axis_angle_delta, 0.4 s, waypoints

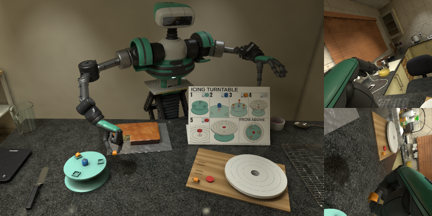R 514 -504 129, 54 -15 -83, 27 96 0, 4, tips 16 34 123, 15 62 124, 6 45 62, -10 43 56, -22 42 51. L 599 199 368, 62 -24 -74, -78 -8 -63, 96, tips 15 12 123, 21 -106 124, 4 -106 125, -13 -107 122, -28 -104 102. Base. Camera 1363 -652 787, -81 35 -48, 40 92 0

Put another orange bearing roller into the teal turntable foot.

right position: -2.4 -5.7 -1.2; rotation: -0.04 -0.06 1.00 4.6; gripper: 0.0; thumb: 0.2 1.6 -0.5; index: 0.3 -1.5 -0.5; middle: 0.0 0.0 0.1; ring: 0.0 -0.1 0.0; little: 0.1 0.0 0.0
left position: 0.0 0.0 0.0
base: 0.0 0.0 0.0
